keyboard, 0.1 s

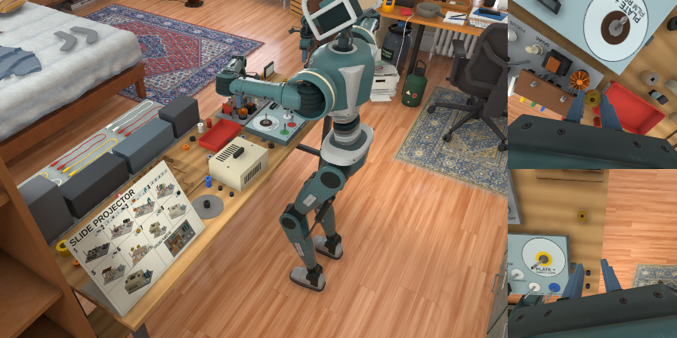R 258 1049 2049, 0 100 0, 28 0 96, 31. L -75 1085 1678, 1 100 -1, -19 -1 -98, 27. Base. Camera 1201, -1 67 75, 100 1 0

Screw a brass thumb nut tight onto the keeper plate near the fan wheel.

L> a4 r1 w9 q4 x27
